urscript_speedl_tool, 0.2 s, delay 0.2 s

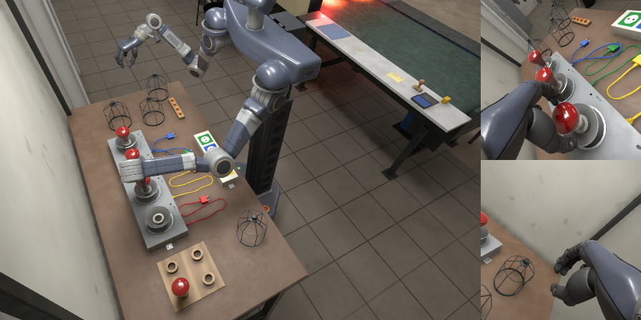R -487 839 1221, -27 94 -21, -75 -34 -57, 20, tips 15 29 124, 24 65 126, 7 64 125, -10 40 66, -21 39 59. L -320 964 657, 0 100 0, 36 0 -93, 68, tips 15 -5 124, 24 -88 126, 6 -88 125, -10 -41 64, -22 -40 57. Base. Camera 1117, 5 78 62, 100 -6 0

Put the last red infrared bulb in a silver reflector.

speedl(in_tool([0.000, 0.000, 0.000, 0.00, 0.00, 0.00]), a=5) # right
rq_move(200) # right
set_thumb([0.000, 0.000, 0.000]) # right
set_index([0.000, 0.000, 0.000]) # right
set_middle([0.000, 0.000, 0.000]) # right
set_ring([0.000, 0.000, 0.000]) # right
set_little([0.000, 0.000, 0.000]) # right
speedl(in_tool([-0.038, 0.116, -0.093, 0.00, 0.00, -0.48]), a=5) # left
rq_move(73) # left
set_thumb([0.000, 0.000, 0.000]) # left
set_index([0.000, 0.000, 0.000]) # left
set_middle([0.000, 0.000, 0.000]) # left
set_ring([0.000, 0.000, 0.000]) # left
set_little([0.000, 0.000, 0.000]) # left
set_base([0.000, 0.000, 0.00])
